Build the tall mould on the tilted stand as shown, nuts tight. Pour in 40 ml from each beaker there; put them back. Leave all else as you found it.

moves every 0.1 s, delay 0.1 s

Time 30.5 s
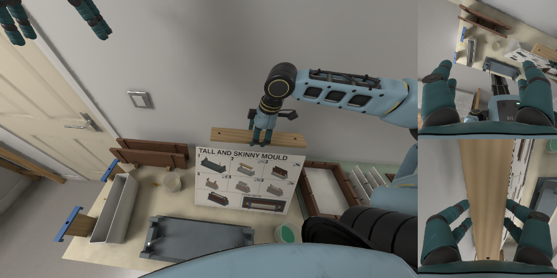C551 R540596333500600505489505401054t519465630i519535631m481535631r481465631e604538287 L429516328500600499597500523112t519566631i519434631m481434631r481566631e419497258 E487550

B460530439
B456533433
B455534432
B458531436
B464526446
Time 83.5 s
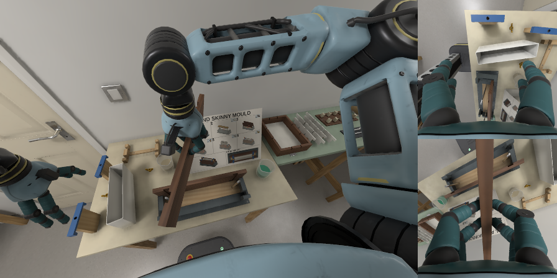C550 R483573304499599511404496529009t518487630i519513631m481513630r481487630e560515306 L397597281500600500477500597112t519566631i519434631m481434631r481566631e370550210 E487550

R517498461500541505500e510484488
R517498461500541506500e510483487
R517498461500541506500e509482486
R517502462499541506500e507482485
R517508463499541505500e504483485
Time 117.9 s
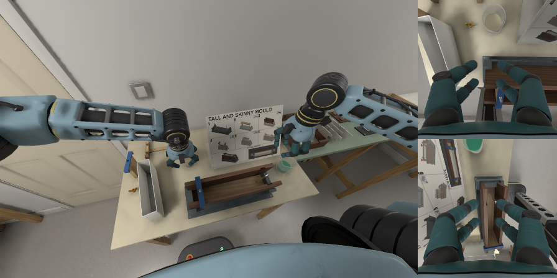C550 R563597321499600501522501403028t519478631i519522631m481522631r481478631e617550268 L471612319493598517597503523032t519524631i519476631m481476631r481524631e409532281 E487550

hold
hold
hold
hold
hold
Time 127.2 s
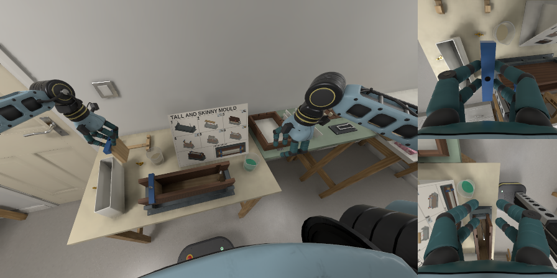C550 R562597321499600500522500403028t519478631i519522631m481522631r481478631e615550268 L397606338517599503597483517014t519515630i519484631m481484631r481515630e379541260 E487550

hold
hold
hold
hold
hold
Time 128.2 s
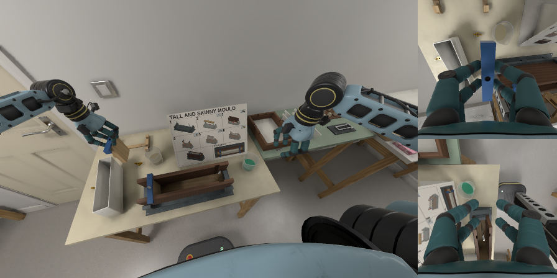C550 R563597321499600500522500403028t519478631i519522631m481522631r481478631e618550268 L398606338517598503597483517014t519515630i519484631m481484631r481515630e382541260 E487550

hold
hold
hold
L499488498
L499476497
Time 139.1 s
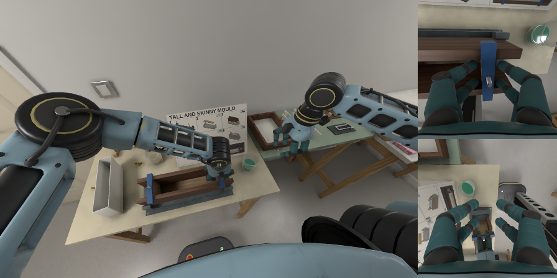C550 R562597321499600500522500403028t519478631i519522631m481522631r481478631e617550268 L506632314507598519597489521032t519524630i519476631m481476631r481524631e438540288 E487550

L494461491e490475495
L485453490499499500500t500510500
L464461492i500495500
L443473495497498501500
L426487497496497501500
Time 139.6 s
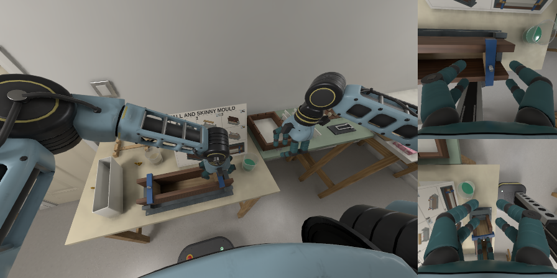C550 R562597321499600500522500403028t519478631i519522631m481522631r481478631e617550268 L500618312507598518597489522071t519544631i519457631m481457631r481543631e427529286 E487550

L418495499496497501500
L415499499496497501500e436494474
L415499499496497502500
L416499498496497502500
L416500498496497502500
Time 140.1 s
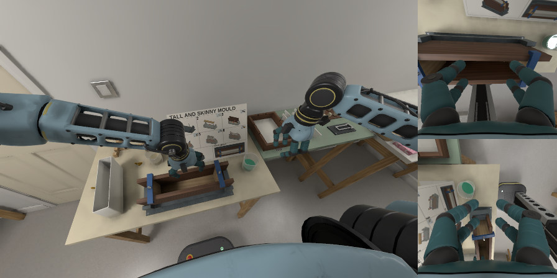C550 R563597321499600500522500403028t519478631i519522631m481522631r481478631e618550268 L473616312506599515596491525072t519544631i519456631m481456631r481544631e407527278 E487550

L415500498495497502500
L415501499495497502500
L414501499496497502500e453520454
L414501499496497502500e456527452
L414501498496496502500e463527454
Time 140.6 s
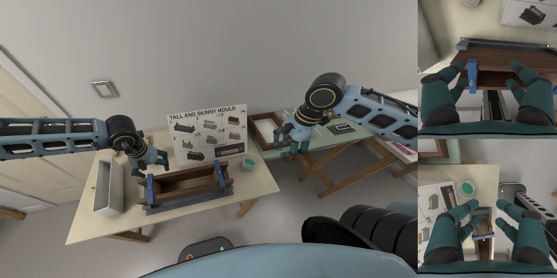C550 R563597321499600500522500403028t519478631i519522631m481522631r481478631e618550268 L441616313504599510595494529072t519544631i519456631m481456631r481544631e386530262 E487550

L413501498496496502500
L414501499496497502500
L414501499496497502500e482519465
L414502499496497502500e487516472
L416506498496497502500
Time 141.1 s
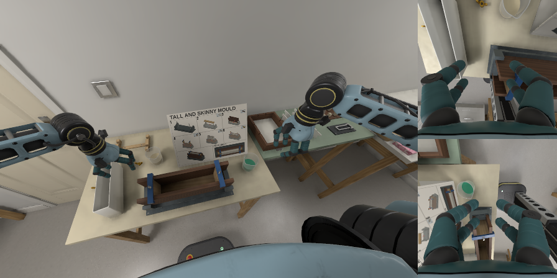C550 R563597321499600500522500403028t519478631i519522631m481522631r481478631e618550268 L406616313502600505594496534072t519544631i519456631m481456631r481544631e373540243 E487550

L425518498496497502500
L438532498
L458540498498498502500
L475540498
L488528498
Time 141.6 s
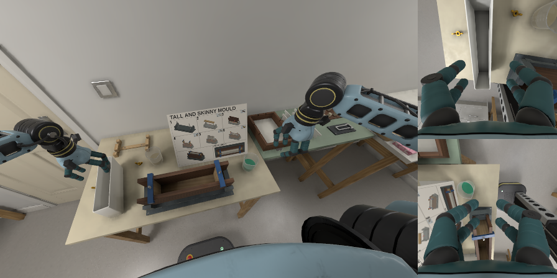C550 R563597321499600500522500403028t519478631i519522631m481522631r481478631e618550268 L381625313501600500593499537072t519544631i519456631m481456631r481544631e372545242 E487550

L495516498
hold
hold
hold
hold
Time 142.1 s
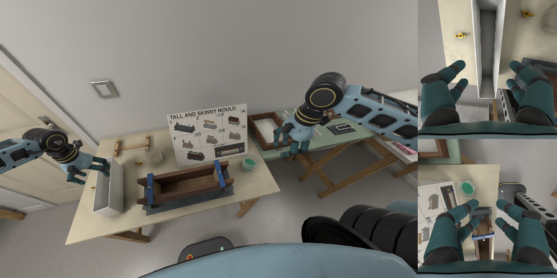C550 R563597321499600500522500403028t519478631i519522631m481522631r481478631e618550268 L379631313500600500593500537072t519544631i519456631m481456631r481544631e372546242 E487550

hold
hold
L501499499
L502499500
hold
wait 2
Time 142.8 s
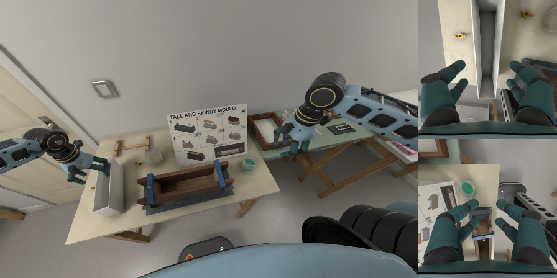C550 R563597321499600500522500403028t519478631i519522631m481522631r481478631e618550268 L380631313500600500593500537072t519544631i519456631m481456631r481544631e372546242 E487550

L500500499
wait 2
L500511498
L500522497
L500531497
L500533498
L500531498
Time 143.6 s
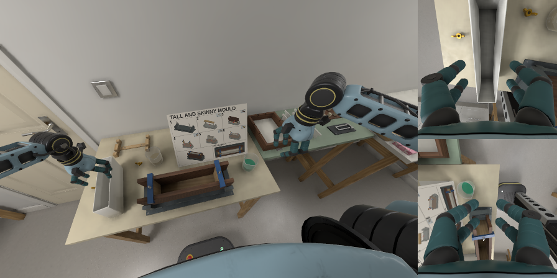C550 R563597321499600500522500403028t519478631i519522631m481522631r481478631e618550268 L379637313500600500593500537072t519544631i519456631m481456631r481544631e373549245 E487550

L500526498
L500517498
hold
hold
hold
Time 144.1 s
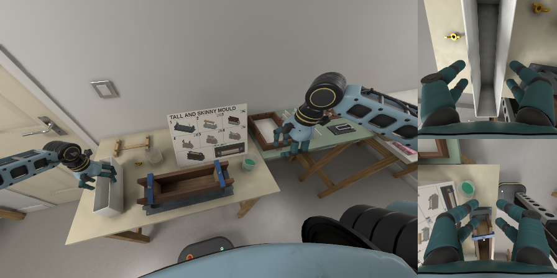C550 R563597321499600500522500403028t519478631i519522631m481522631r481478631e618550268 L379645313500600500593500537072t519544631i519456631m481456631r481544631e374551247 E487550

hold
Lt500494500i500505500m500505500r500495500
hold
Lt500494500i500505500m500505500r500495500
Lt500495500i500505500m500505500r500495500
Lt500495500i500505500m500505500r500495500
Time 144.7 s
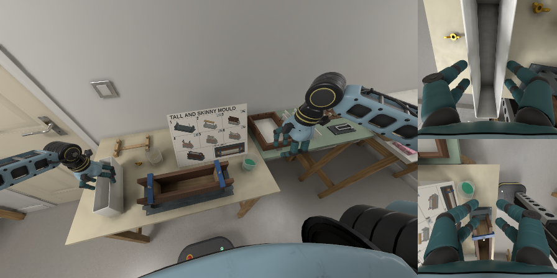C550 R563597321499600500522500403028t519478631i519522631m481522631r481478631e618550268 L379646313500600500593500537061t519538631i519461631m481460631r481539631e374551247 E487550

Lt500495500i500505500m500505500r500495500
Lt500501500i500505500m500505500r500495500
Lt500501500i500501500m500501500r500499500
Lt500495500i500506500m500506500r500494500
Lt500490499i500512498m500512498r500487498
Lt500487498i500518497m500518497r500481497
hold
Li500518497m500518497
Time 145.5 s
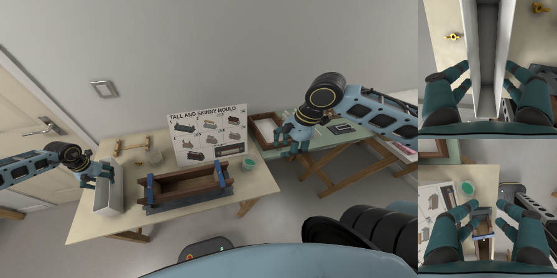C550 R563597321499600500522500403028t519478631i519522631m481522631r481478631e618550268 L379646313500600500593500537053t519534631i519465631m481465631r481534631e374551247 E487550

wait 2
L500495499
L500490499
L500483499
L501478499
L501475499
L501475499
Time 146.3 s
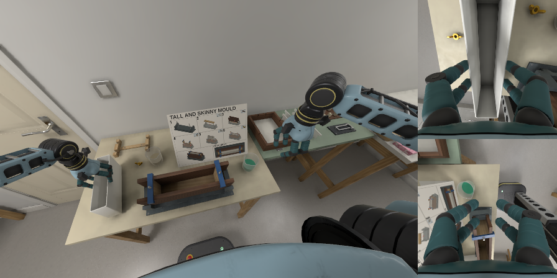C550 R563597321499600500522500403028t519478631i519522631m481522631r481478631e618550268 L380641313500600500593500537053t519534631i519465631m481465631r481534631e373550245 E487550

L501481499
hold
hold
hold
hold
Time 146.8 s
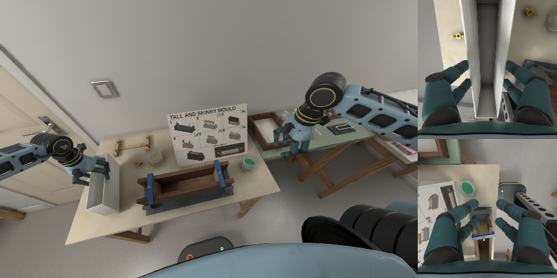C550 R563597321499600500522500403028t519478631i519522631m481522631r481478631e618550268 L380636313500600500593500537053t519534631i519465631m481465631r481534631e372548243 E487550

L500487499
L500473499
L500454499
L501439499
L500429499
L501423499499501500500
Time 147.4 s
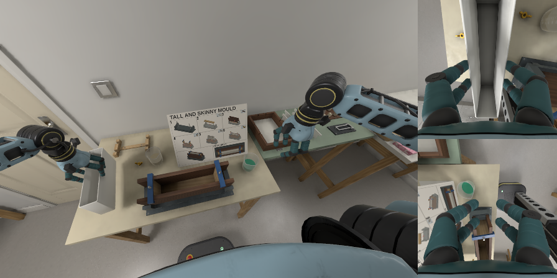C550 R563597321499600500522500403028t519478631i519522631m481522631r481478631e618550268 L379625313500600501593500537053t519534631i519465631m481465631r481534631e372546240 E487550

L506422498499503500500
L515424497499507501500
L532436494500516502500
L550450491501525503500
L564468489501533504500e504485506
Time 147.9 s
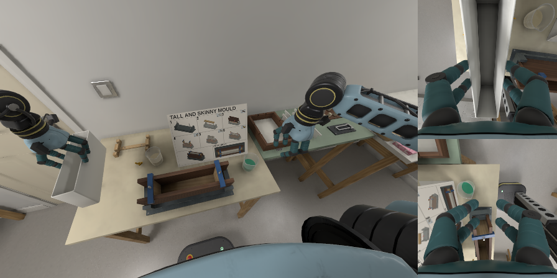C550 R563597321499600500522500403028t519478631i519522631m481522631r481478631e618550268 L383597312499600501595501531053t519534631i519465631m481465631r481534631e371540236 E487550

L573482488502537504500e506486512
L577492487502540504500e508486517
L579497487502541504500
L580499486502541504500
L580499486502541504500
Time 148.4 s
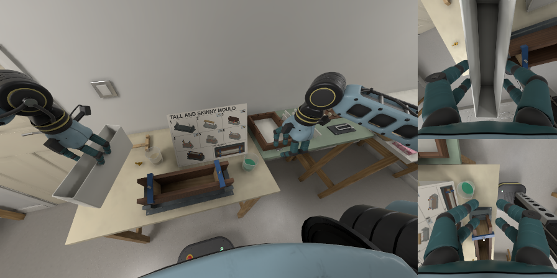C550 R563597321499600500522500403028t519478631i519522631m481522631r481478631e618550268 L409589309494600505599507485053t519534631i519465631m481465631r481534631e373534240 E487550

L580500485501541504500
L580499486502541504500e526482541
L580500486502541503500e532482544
L580500486502541503500e537482545
L580500485502541503500e543484546
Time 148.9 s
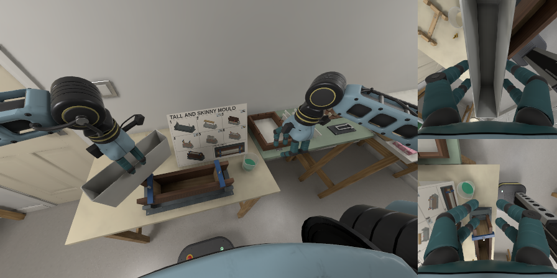C550 R563597321500600500522500403028t519478631i519522631m481522631r481478631e618550268 L439588304492599512576514436053t519534631i519465631m481465631r481534631e381528254 E487550

L579501485502541503500e548486545
L574505487502539503500
L566512490502535503500
L546521494501525502500
L525527498
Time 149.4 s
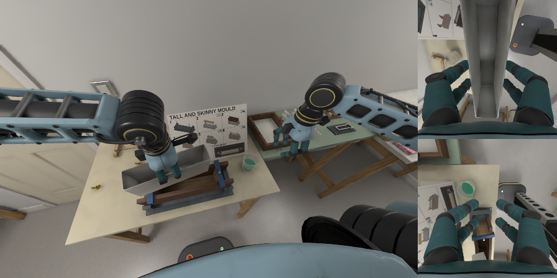C550 R563597321499600500522500403028t519478631i519522631m481522631r481478631e617550268 L468590300494598518533519408053t519534631i519465631m481465631r481534631e399523271 E487550

L510522500
hold
L500505499
hold
hold
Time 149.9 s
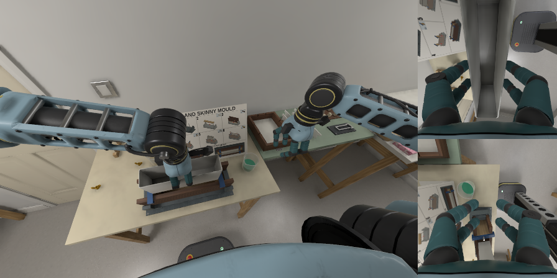C550 R563597321499600500522500403028t519478631i519522631m481522631r481478631e617550268 L475597300495598519522519404053t519534631i519465631m481465631r481534631e404526276 E487550

hold
L500500499500500502500
L500502499500499503500
L500503499500499503500
L500504499
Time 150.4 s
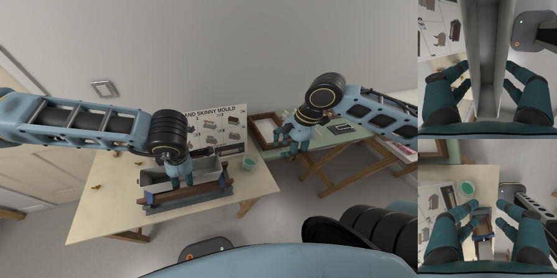C550 R563597321499600500522500403028t519478631i519522631m481522631r481478631e617550268 L475598300494598519521520404053t519534631i519465631m481465631r481534631e405526277 E487550

L499504499
L499504500
L499504500
L499503500
L502502500
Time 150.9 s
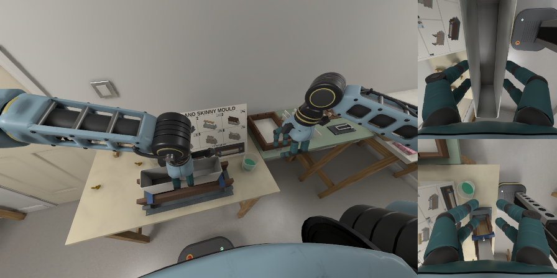C550 R563597321499600500522500403028t519478631i519522631m481522631r481478631e617550268 L475600301492598518522520404053t519534631i519465631m481465631r481534631e406527278 E487550

L504501500
hold
L502500499
L499501498
L498502498501500499500
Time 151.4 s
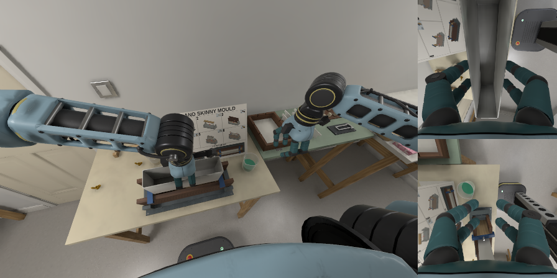C550 R563597321499600500522500403028t519478631i519522631m481522631r481478631e617550268 L476601301492598518522520404053t519534631i519465631m481465631r481534631e408527278 E487550

L496503498501501498500
L495504498501501497500
L495505499
L495506499500500497500
L496507499500500498500
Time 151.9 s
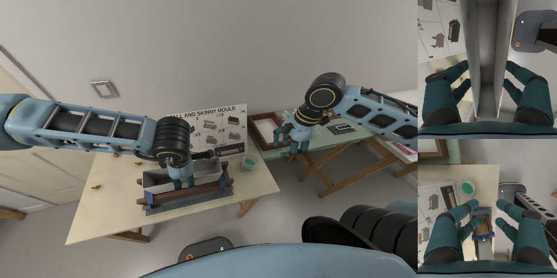C550 R563597321499600500522500403028t519478631i519522631m481522631r481478631e617550268 L475603301495598519521520404053t519534631i519465631m481465631r481534631e405529278 E487550

L497507500
hold
L499502499
hold
hold
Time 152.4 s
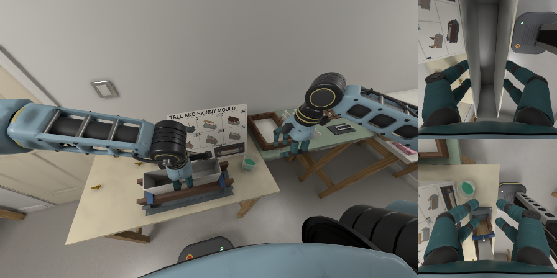C550 R563597321499600500522500403028t519478631i519522631m481522631r481478631e617550268 L475605302496598519522519404053t519534631i519465631m481465631r481534631e404530278 E487550

hold
hold
hold
L498499498
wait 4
L499502499
L500504500
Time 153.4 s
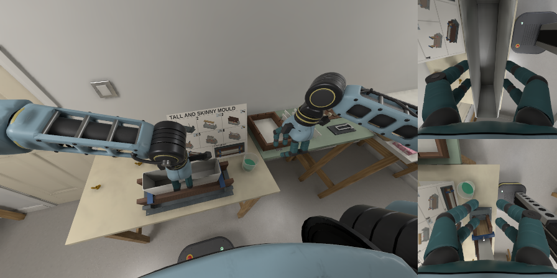C550 R563597321499600500522500403028t519478631i519522631m481522631r481478631e617550268 L474605301496598519522520404053t519534631i519465631m481465631r481534631e404530278 E487550

L500507500
L499509501
L499515502
L498523503e505509505
L498530505
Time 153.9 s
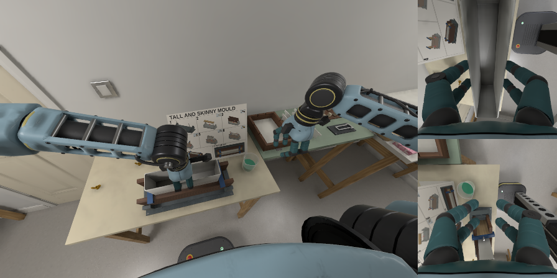C550 R563597321499600500522500403028t519478631i519522631m481522631r481478631e617550268 L474609302496598519522519404053t519534631i519465631m481465631r481534631e405532278 E487550

L497534505
L497535505
L497532505
L498527503
L498522502
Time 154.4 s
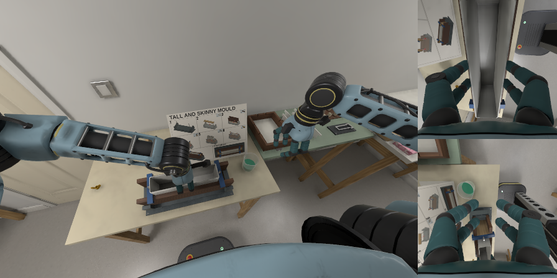C550 R563597321499600500522500403028t519478631i519522631m481522631r481478631e617550268 L474622305496598519522519404053t519534631i519465631m481465631r481534631e407537281 E487550

L499516501
L499512501
hold
hold
hold
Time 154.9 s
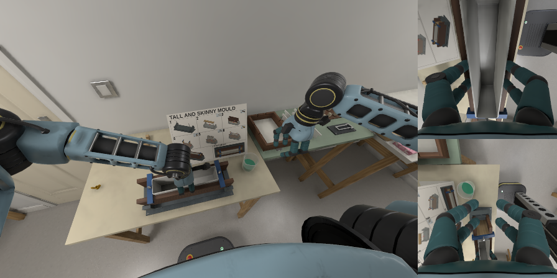C550 R563597321499600500522500403028t519478631i519522631m481522631r481478631e617550268 L473628306496598519522519404053t519534631i519465631m481465631r481534631e408541282 E487550

hold
L499500498t500492499i500514498m500513498r500487498
Lt500497500i500505500m500505500r500496500
Lt500501500i500499500m500499500r500501500
Lt500503500i500497500m500497500r500503500
Lt500505500i500495500m500495500r500505500
Lt500509500i500491500m500491500r500509500
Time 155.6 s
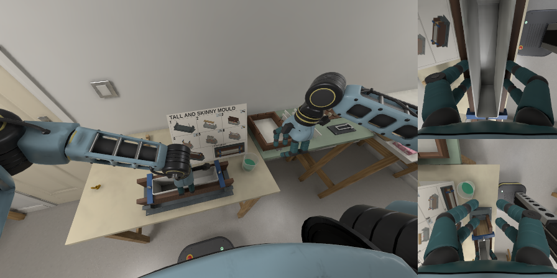C550 R563597321499600500522500403028t519478631i519522631m481522631r481478631e617550268 L473629306496598519522520404057t519536631i519463631m481463631r481536631e408541282 E487550

L499499499500500501500i500493500m500493500
Lt500504500i500496500m500496500r500505500
hold
hold
hold
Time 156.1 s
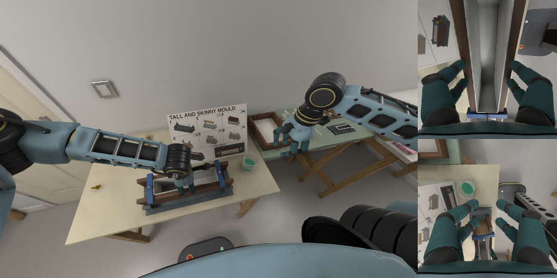C550 R563597321499600500522500403028t519478631i519522631m481522631r481478631e617550268 L473629306495598519522520404072t519544631i519456631m481456631r481544631e408541282 E487550

L500488496
L500476494
L500466492
L501464492
L500473493
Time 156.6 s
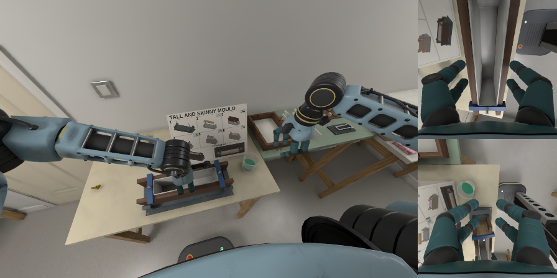C550 R563597321499600500522500403028t519478631i519522631m481522631r481478631e617550268 L473622305495598519522520404072t519544631i519456631m481456631r481544631e407538281 E487550

hold
hold
hold
hold
hold
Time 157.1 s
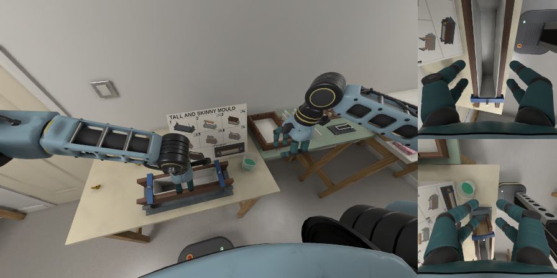C550 R563597321499600500522500403028t519478631i519522631m481522631r481478631e617550268 L474616304495598519521520404072t519544631i519456631m481456631r481544631e406535280 E487550

B500501500
B502509500
B506523499
B510539499
L492500499 B512549499
B512553499
